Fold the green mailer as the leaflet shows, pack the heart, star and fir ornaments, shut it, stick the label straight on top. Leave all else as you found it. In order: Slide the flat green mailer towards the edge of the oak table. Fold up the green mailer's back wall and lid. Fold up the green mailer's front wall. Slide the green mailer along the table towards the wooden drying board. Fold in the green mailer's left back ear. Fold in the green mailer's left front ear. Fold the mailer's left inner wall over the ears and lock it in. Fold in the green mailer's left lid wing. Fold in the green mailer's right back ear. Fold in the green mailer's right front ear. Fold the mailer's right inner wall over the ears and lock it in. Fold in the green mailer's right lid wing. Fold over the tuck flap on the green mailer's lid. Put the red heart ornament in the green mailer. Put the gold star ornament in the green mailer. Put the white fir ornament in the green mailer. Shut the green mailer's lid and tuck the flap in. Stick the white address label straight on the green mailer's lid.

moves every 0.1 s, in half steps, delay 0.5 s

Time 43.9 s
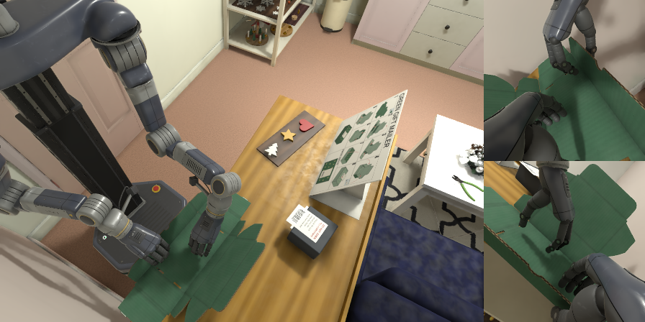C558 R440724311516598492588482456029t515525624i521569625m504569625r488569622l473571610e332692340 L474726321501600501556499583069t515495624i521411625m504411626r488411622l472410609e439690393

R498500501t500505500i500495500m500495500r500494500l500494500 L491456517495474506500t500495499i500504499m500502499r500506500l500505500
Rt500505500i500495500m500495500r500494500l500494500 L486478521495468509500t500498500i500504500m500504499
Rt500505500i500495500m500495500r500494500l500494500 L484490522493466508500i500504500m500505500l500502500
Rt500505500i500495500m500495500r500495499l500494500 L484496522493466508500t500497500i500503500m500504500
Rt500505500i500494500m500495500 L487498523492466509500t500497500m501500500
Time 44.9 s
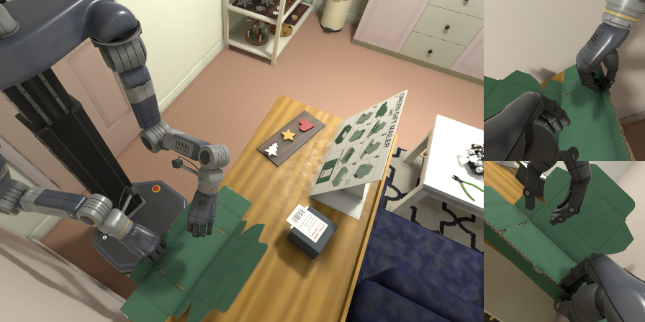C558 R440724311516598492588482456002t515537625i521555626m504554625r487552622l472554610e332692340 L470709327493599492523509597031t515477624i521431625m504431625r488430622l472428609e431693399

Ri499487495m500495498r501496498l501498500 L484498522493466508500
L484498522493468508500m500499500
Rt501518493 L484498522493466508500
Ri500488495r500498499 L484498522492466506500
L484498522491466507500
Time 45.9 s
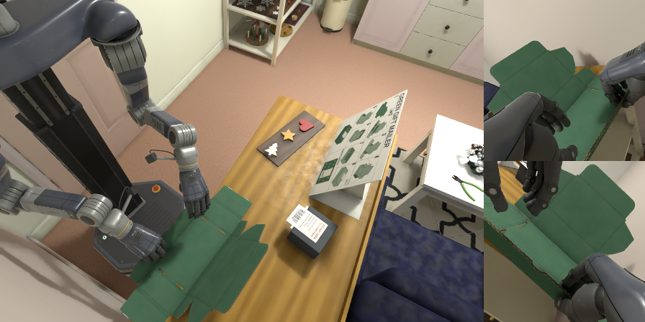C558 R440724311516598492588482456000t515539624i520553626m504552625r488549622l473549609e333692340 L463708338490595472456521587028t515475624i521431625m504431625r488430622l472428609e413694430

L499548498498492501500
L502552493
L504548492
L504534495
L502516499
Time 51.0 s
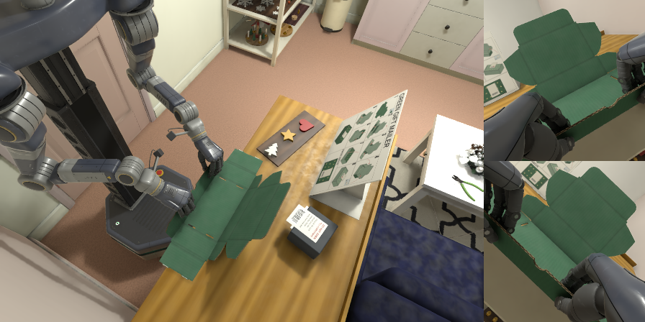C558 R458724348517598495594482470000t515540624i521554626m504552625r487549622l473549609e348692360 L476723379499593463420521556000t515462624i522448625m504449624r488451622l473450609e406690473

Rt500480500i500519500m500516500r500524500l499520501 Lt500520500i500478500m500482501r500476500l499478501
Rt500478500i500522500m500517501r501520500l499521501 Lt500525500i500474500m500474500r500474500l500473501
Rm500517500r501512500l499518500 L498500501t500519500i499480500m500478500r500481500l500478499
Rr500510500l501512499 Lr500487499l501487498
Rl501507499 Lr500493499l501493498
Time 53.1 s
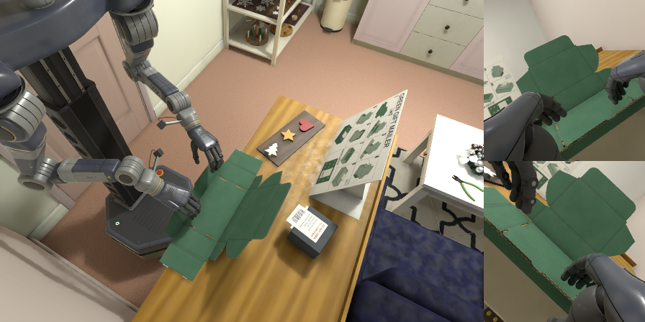C558 R458724348517598495594482470058t515510625i520583626m504583625r487584622l472586609e348692360 L473711382508591459427534560069t515496624i521411625m504411625r488411621l473409609e402686479

L522500474518532495500
L524500473519532496500
L526500472519532496500
L525502470518534495500
L522504469518534495500
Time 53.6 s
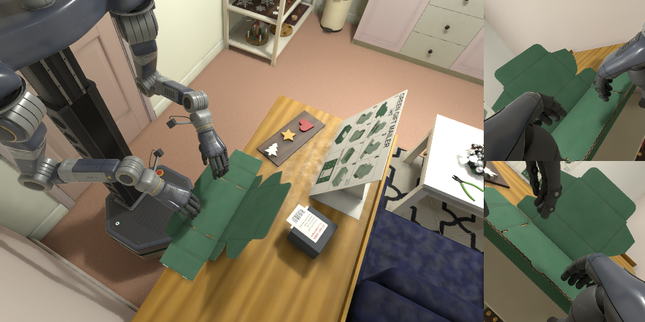C558 R459724348517598495594482470058t515510625i520583626m504583625r487584622l472586609e348692360 L479710376501596471452526584069t515496624i521411625m504411625r488411621l473409609e415694464

L522510469519532496500
L520524470516528496500
L514550481510520497500
R502496499 L507570492506512499500
R516490491498502497500 L502568499
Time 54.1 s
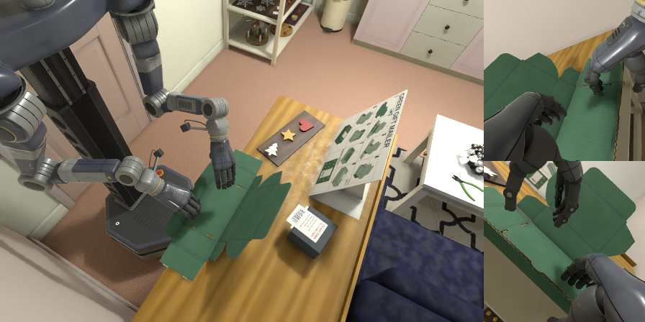C558 R459724348517598495594482470058t515510625i520583626m504583625r487584622l472586609e348692360 L485711369499599488482511598069t515496624i521411625m504411625r488411621l473409609e427695440

R530486483499502494500 L498558501
R534490479503494498500 L498548501
R529498479510486501500 L498534501
R517508486520482503500 L497528504
R508512493525480504500 Li500498500m499498501
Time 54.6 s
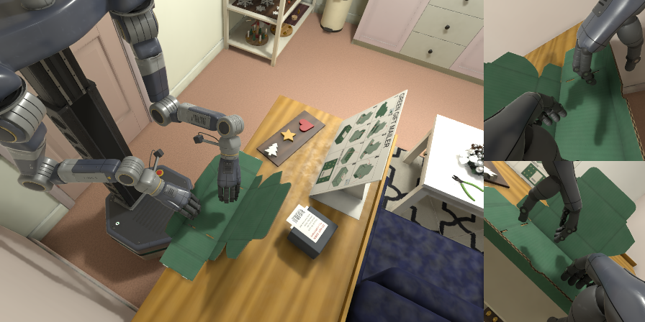C558 R459724347517598495594482470058t515510625i520583626m504583625r487584622l472586609e348692360 L490722363500600501505499600069t515496624i521411625m504411625r488411621l473409609e435692429

R505512497528478505500 Li500497500
R505514497528478505500 Lm499497501
R505518497528480505500t499502499 Li500496501
R505520497525482504500 Lt500498501
R504524500514490501500 Li500495501m499496502
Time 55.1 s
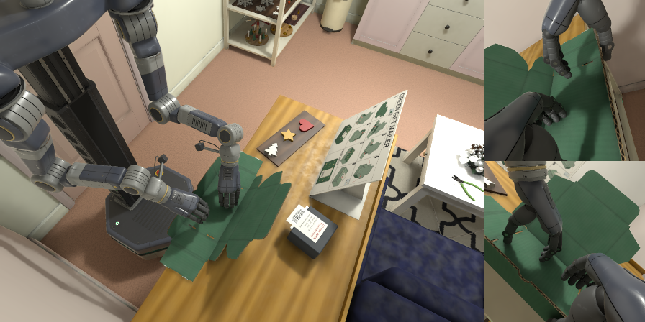C558 R466723343518598504596484476060t516509625i520583626m504583625r487584622l472586609e357694360 L490730362500600499505501600068t515496624i521413625m504412625r488411621l473409609e434693431

R502530499t498501500
R500532500501500502500 Li500494500m500496501
R499532498 Lt500498500i500493499
R498530501 Li500495499m500499500
Lt500494500i500499500m500502500
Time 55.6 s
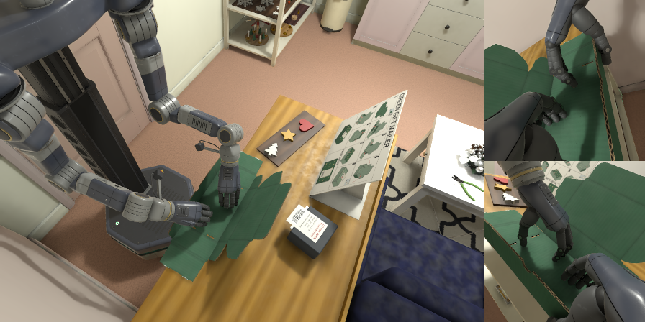C558 R466727344510594531599492492058t516510624i520583626m504583625r487584622l472586609e368696360 L490730362500600499505501600069t515497624i521413626m504412625r488411621l473409609e434693431

Rt500501501 Lt501489500i500507500m500503500
Rr497502502 L498528505t501489500i500506500
R497528499504498507500m500501501r497503502 L498524505t501491500i500505500
R496530500502498503500 L498516505t501493500m501501500
R497530502500500504500t500502500m500500501r497498502l500496500 L498504505t501495501m501501501
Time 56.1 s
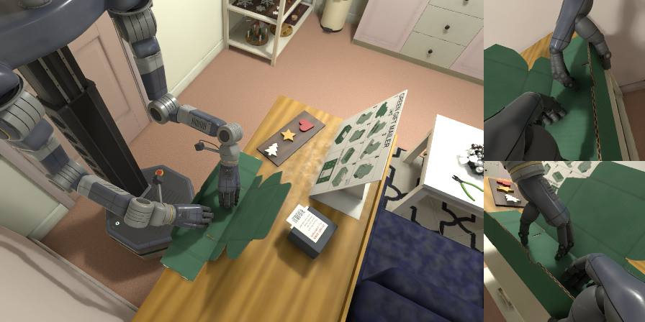C558 R467730344513594532599489493058t514510624i520583626m504583625r489583620l472586609e367696361 L490730362501600499505501600071t515496624i521408626m504411625r488411621l473409609e434693431

R497530502501500506500t500506499i500498499m500499500r498497501l500495500 L498490505t500498501
Rt501511499i500496499m500498500 L501468502t500501500i500502500
Ri500496500 L503434498t500505500i500498500m500499500e507492480
Rt500508499i500499500 L503418501500496500500e508492477
Rt500505500i500502500m500500501 L502442503498492501500t500503500e504496486
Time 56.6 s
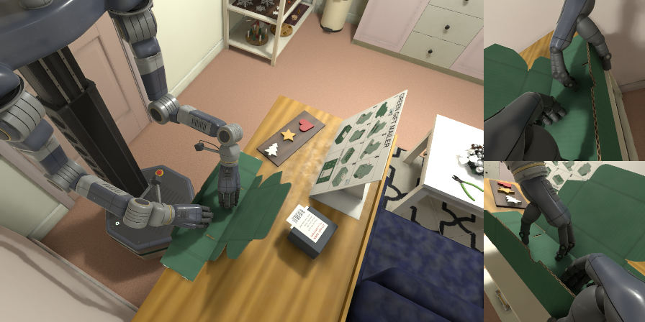C558 R467730344516594531599486494058t515510625i520583626m504583625r489582620l472586609e366696361 L490730362501600500505500600067t515493624i521410625m504411625r488411621l473409609e434693431

Rt499503500 L502480503
Rt499502500i501503500m500500501
Rt499502500
R502502499500500500500
L502500499
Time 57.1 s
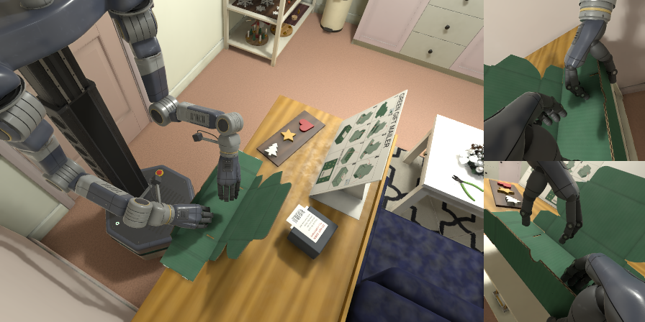C558 R467730344517594530599484494055t516511624i520580625m504582624r490582620l472581609e365695361 L490716363500600500503500600069t515495625i521411625m504411625r488411621l473409609e435692428

Rt500504500i500498500m500499500r499496501l500498500
Rt500503500m500498500l500497500
Rt500503500r499496500
R493510504503500505500r500495500l500498500 L496492505500496500500
R488524507505500513500i500499500m500499500l500498500 L497476511498490501500
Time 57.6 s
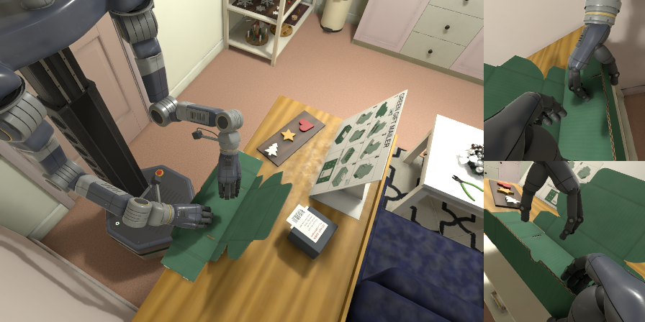C558 R468730343518594529598483494057t515511624i521583625m504582625r488580621l472581609e364695361 L490715363500600500501500600070t515496625i521411625m504411625r488411621l473409609e435692427

R484534509506500515500r500494500 L499470519494482501500
R485534511505498513500 L503480526492472502500
L505492529491466505500
L505500529491464505500
L504502528491464505500
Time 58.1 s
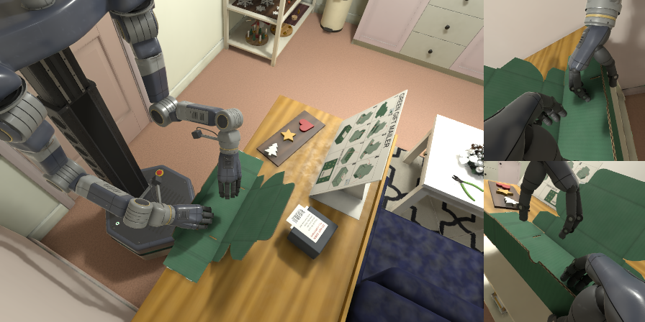C558 R468730343517594530598484494052t515514624i521581625m504580625r488581621l472578609e365695361 L490713364500600500499500600070t515496625i521411625m504411625r488411621l473409609e435692428

L503500526491464505500
L503500526490464503500
L504502528490466503500
L503502526491466505500
L504500523491464505500
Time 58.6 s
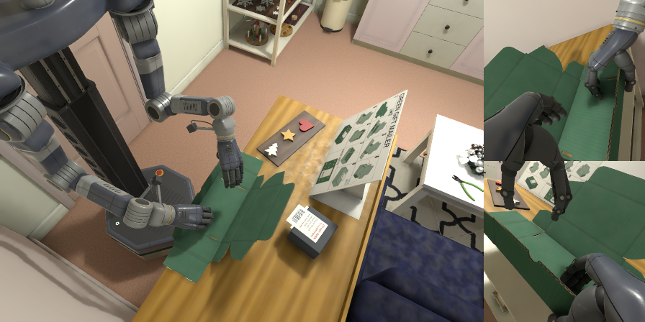C558 R468730343517594530599485493052t515514624i521581625m505581625r489583620l472577609e365695361 L491709371498600492470507595070t515496625i521411625m504411625r488411621l473409609e430694435

L504500523491464505500
L504502523491464505500
L505502520492464502500
L505500520492466502500
L506500519491466505500
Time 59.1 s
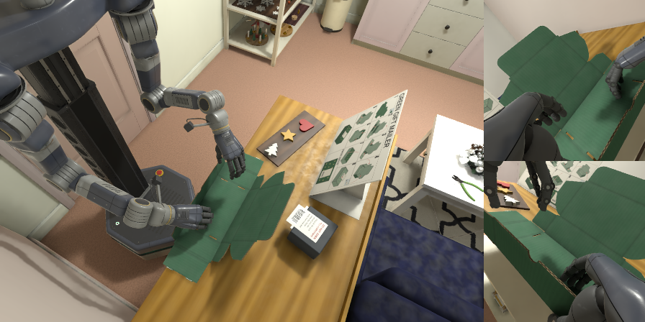C558 R468730343517594530599484493052t515514624i521581625m505581625r489583620l472577609e365696361 L492709378498598482440513579070t515496625i521411625m504411625r488411621l473409609e423696447

L506500519490464506500
L508500518491464505500
L512500518491464505500
L519502517490464506500
L529506516488466507500
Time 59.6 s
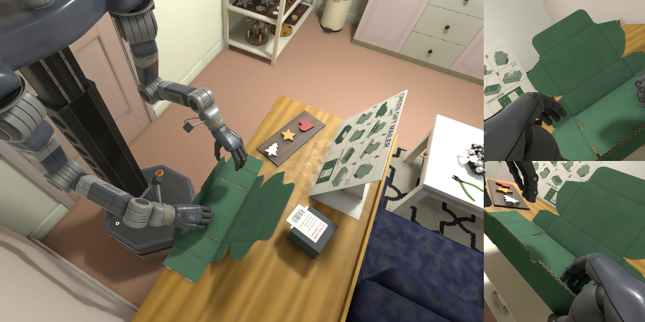C558 R468730343517594530599484493052t515514624i521581625m505581625r489583620l472577609e365696361 L493709384502596474416516552070t515496625i521411625m504411625r488411621l473409609e418695458

L548514512486472508500
L576524505484484509500
L593534498483494510500
L595540493484498509500
L577548482487500505500
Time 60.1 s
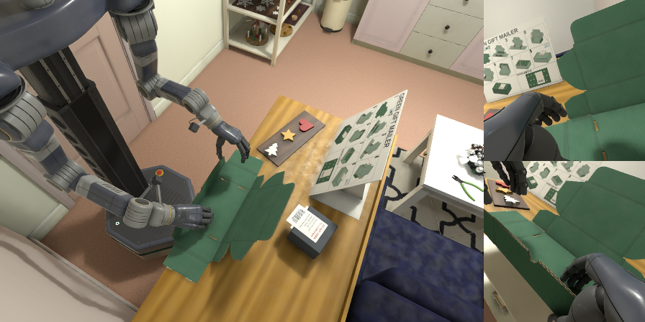C558 R468730343517594530599484493052t515514624i521581625m505581625r489583620l472577609e365696361 L497710389508594466403515519070t515496625i521411625m504411625r488411621l473409609e416694463

L539560464
L506554453
L484526454
L479504463
hold
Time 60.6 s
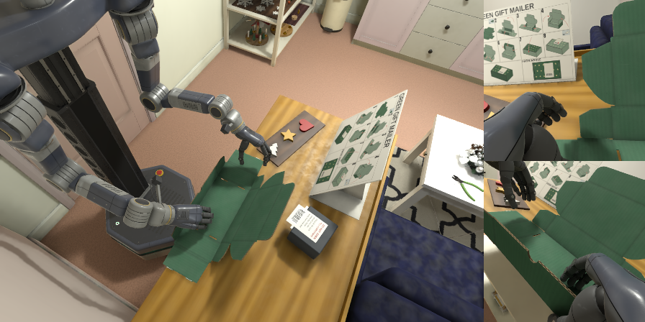C558 R468730343517594530599484493052t515514624i521581625m505581625r489583620l472577609e365695361 L519718388504588453401508507070t515496625i521411625m504411625r488411621l473409609e422696449

L497500495
hold
hold
hold
hold
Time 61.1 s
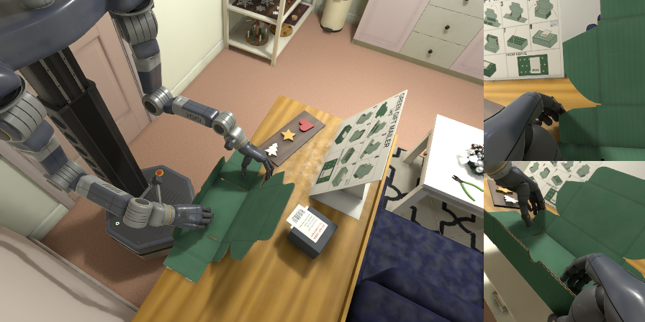C558 R468730343517594530599484493052t515514624i521581625m505581625r489583620l472577609e365695361 L519726378504588452401508507070t515496625i521411625m504411625r488411621l473409609e425696445

L502500499
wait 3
L485490502500498500500t500497500i500505500m500505500r500505500l500505501
L467478502500496500500l500505501
L452472500t500497500m500505500r500505500l499504500
L442472494t500497500i500499500l499499499
L437482478503500498500t500497500l499497498
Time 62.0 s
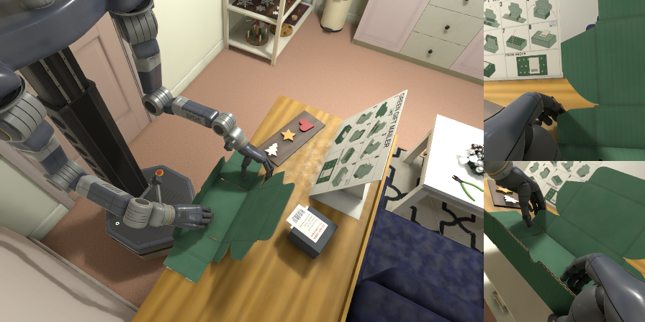C558 R468730343517594530599484493052t515514624i521581625m505581625r489583620l472577609e365695361 L519726378504588452401508507070t515496625i521411625m504411625r488411621l473409609e425696444

L442496462508500498500t500499500i501502500r500504500l499500498
L456510449512502498500t501489499i500509500m500503499r500504500l499501498
L470518443515504498500t501478497i500515499m500506499
L487508457t502472495i500518499m500508499r500497500l500496499
L498488480503498501500t499508500i501498500m500498500
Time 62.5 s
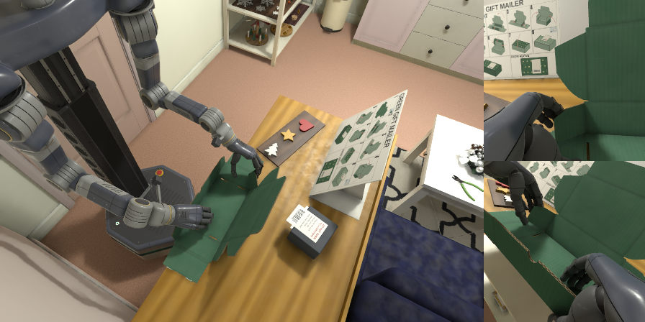C558 R468730343517594530599484493052t515514624i521581625m505581625r489583620l472577609e365696361 L508720377505588452400509505062t515492625i520413625m504416625r488416621l473418611e421696452

L499472519500488504500t499518502i501490501m500495501r500497500
L495462553498478508500i501487501l500499500
L496464571499472514500i501492500
L494470575503468517500i500499500
L485478580504466516500i500502500
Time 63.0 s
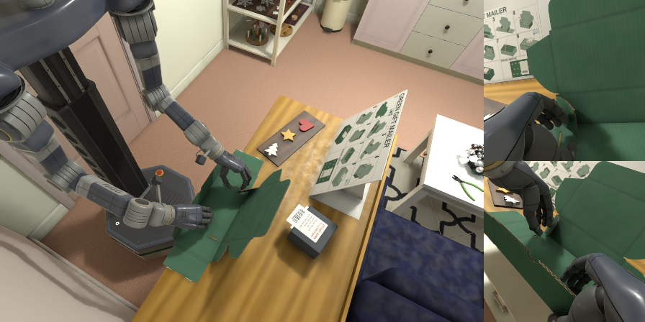C558 R468730343517594530599484493052t515514624i521581625m505581625r489583620l472577609e365695361 L499722366507592461401510506028t516468622i520428625m504423624r488418621l473417609e423696449

L476486584505468513500
L467504588507470512500i500502500
L462520583507472508500
L483542548505482504500e489492550
L513554507
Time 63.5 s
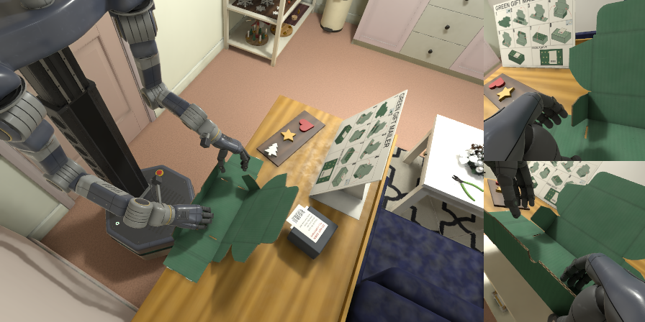C558 R468730343517594530599484493052t515514624i521581625m505581625r489583620l472577609e365696361 L497713381506592462402499482058t515489624i521414626m504417625r488417621l473415609e422696452

L537538477
L548514459
L539502444
Rt500497500i500502500m499502500r499501501l500509500 L524500436
Rt500496500i500503500l501507500 L498500435
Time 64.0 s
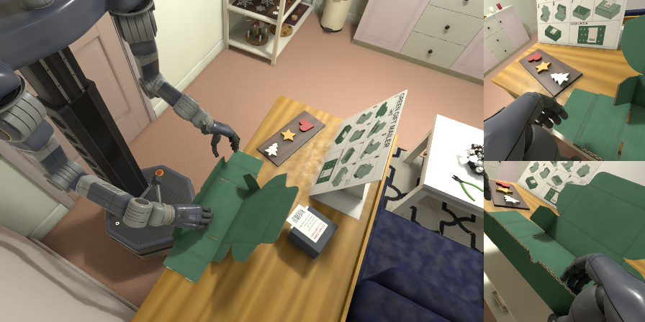C558 R468730343517594530599484493052t515514624i521581625m505582625r488583621l472577609e365696361 L491718400507594468408494460058t515490624i521417626m504417625r488417621l473415609e418694465

Rm499502501r499502502 L476500438t502500500
Rm499502501r498500502l500503500 L462500453
Rr498500503 L460502470t503501500
Rr498499503 L476502486
Rm499500501
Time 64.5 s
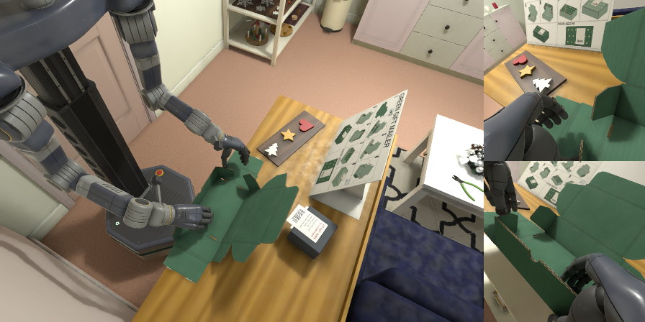C558 R467730343517594530599485493054t515513624i521581625m505582625r488584620l472582610e365696361 L500721387507595468408493460057t513489624i521417626m504417625r488417621l473415609e422696450

Rm499500501 L500502500t500502500
Rt499500500r498498503
Rm499500501 L505502502t499502500
Rr498498503 L523500508
L540498519501498497500t498501500
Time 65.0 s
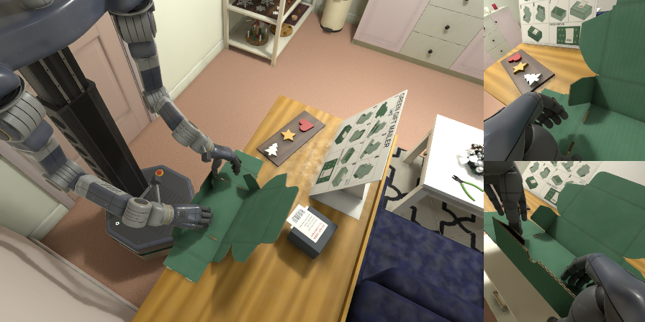C558 R467730343517594530599485493059t515510624i521583625m504584625r488586621l472587609e364696361 L492721377507594468408494460056t517488624i521417626m504417625r488417621l473415609e424696446

Rm500499500r498497502 L533494543505498484500
L519490567509496472500
L505492575511496466500
L498498570510498465500t500499500
Rr497497502 L494506563509500463500
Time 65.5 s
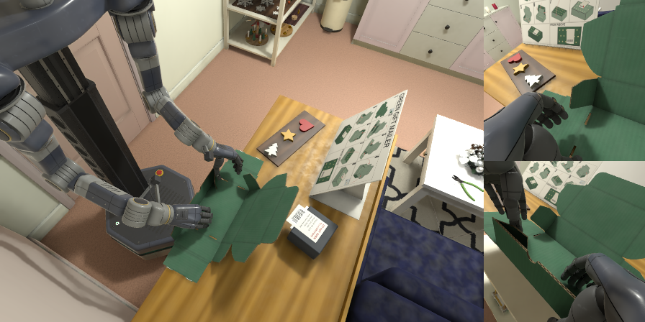C558 R467730343517594530599484493059t515510624i521583625m504584626r488585622l472587609e364696361 L495721379507594468408494460058t516490624i521417626m504417625r488417621l473415609e424696446

L490512556509500463500
L487514555507502464500e500472582
L487518555507502464500
L486520553507502464500
Rt501500500 L488526548506502467500
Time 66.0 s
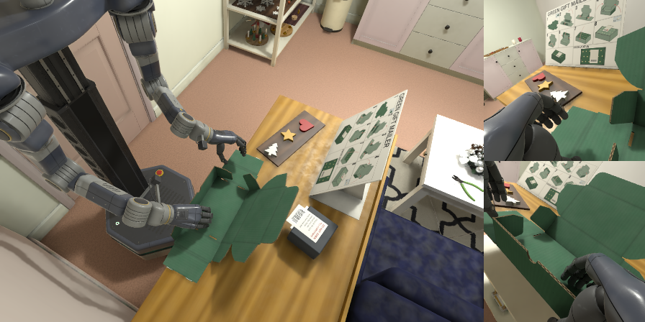C558 R467730343517594530599484493058t515510624i521583625m504584626r488585622l472587609e364696361 L499719397535591476412523459058t515490624i521417626m504417625r488417621l473415609e420695463

L500542532505502476500
L513554511503500485500
L528544493
L539526480
L542512477
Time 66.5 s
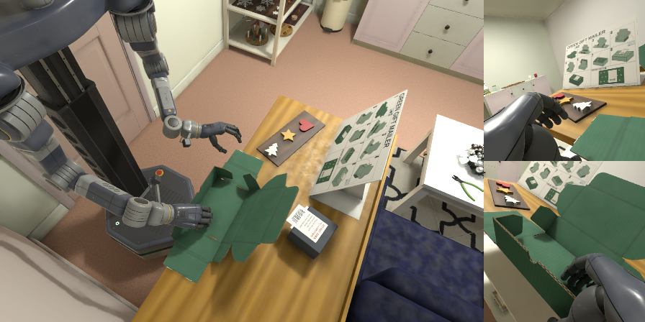C558 R467730343517594529599484493058t515510624i521583625m504583626r487585622l472587609e364696361 L496723413564575481425555463057t515489624i521417626m504417625r488417621l473415609e419687484

Rr498497501 L539506480
L525502488
Rt500501501
Rr498496502
Rt499501501
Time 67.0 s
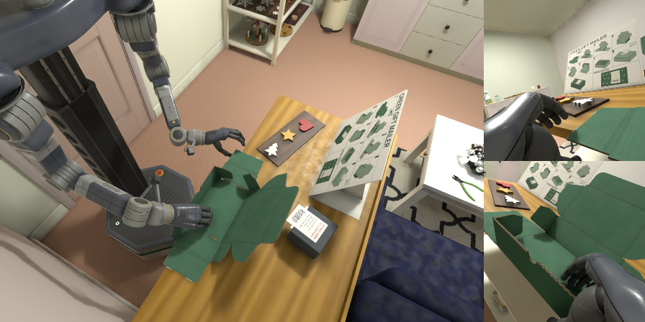C558 R467730343517594529599484493058t515510624i521583625m504583626r487585622l472587609e365696361 L502732413571568482431563464057t515489624i521417626m504417625r488417621l473415609e420689482

Rm500501500
hold
Rt500500499
L503502496
hold
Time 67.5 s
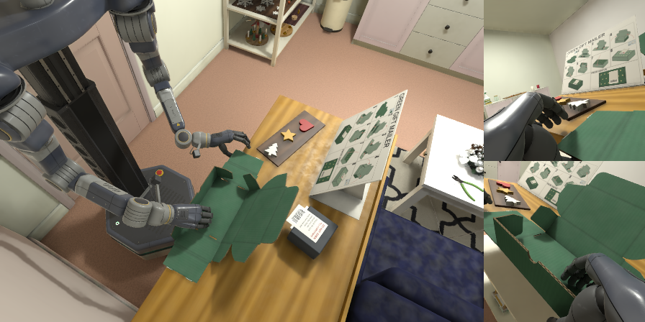C558 R467730344517594530599484493058t515510625i521583625m504583625r487585621l472587609e365696361 L506733412571568483431563464057t515489624i521417626m504417625r488417621l473415609e420690478

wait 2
L503480501498500501500t500508500i500492500m500491500r500492500l500493499
Rr498495503 L505456504495500503500t500517500i500484500m500483500r500485500l500487496
L505442502489498509500t500518500i500484500m500484500r500486500l500487496
L507436496485496513500t500514499r500490500e497494511
Rm500499500 L508434489481494515500t501507499r500495500
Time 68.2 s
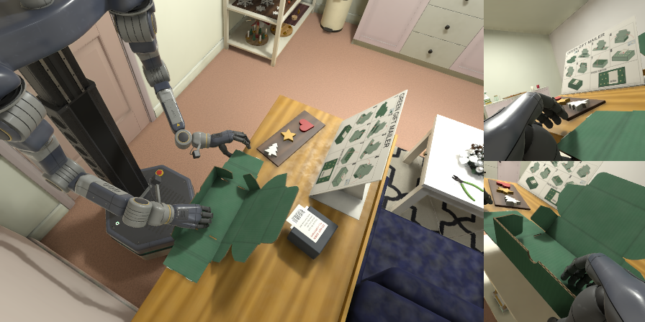C558 R467730344517594530599484493058t515510624i521583625m504584625r487585621l472587609e365696361 L506733411571568483431563464057t515489624i521417626m504417625r488417621l473415609e420691477

L507436480481492515500m500499500l500498499
L507442471480490513500
Rt501501500 L507450464479492512500t503497501
Rr498494501 L508468466475496512500t504496502
L509484467467498511500t504495502
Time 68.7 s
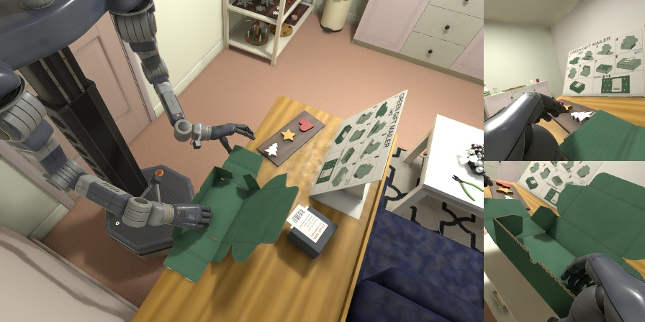C558 R467730343517594529599484493058t515510624i521583625m504584625r487584622l472587609e365695361 L507721411567571478428555459095t514510624i521399626m504400626r488401622l472401605e418689480

Rr498492501 L510492469465500511500t504495502
Rr498492501 L508496470465500511500t503497501
Rr498491501 L506496469464500509500
Rt499500500 L507498468462500510500t502500500
L516504463464500513500
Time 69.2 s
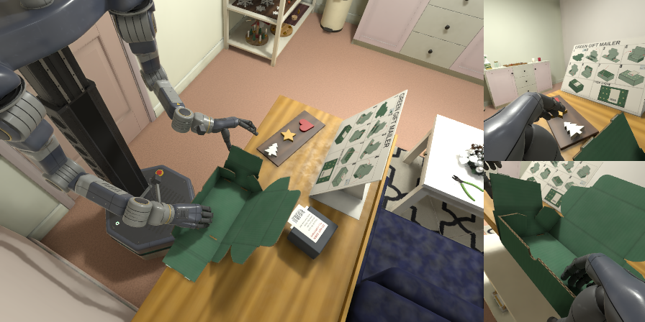C558 R467730344517594529599484494058t516510624i521583625m504583625r487586622l472587609e365695361 L508707404559573467425536445096t513512623i521399626m504399626r488399622l472399604e418692472

Rr498490501 L524510461467498514500t501502500
L527514458467498514500
Rr498489500 L528516459467498514500t500503500
L525516463468500516500
Rt499499500r499489501 L522518465470504519500
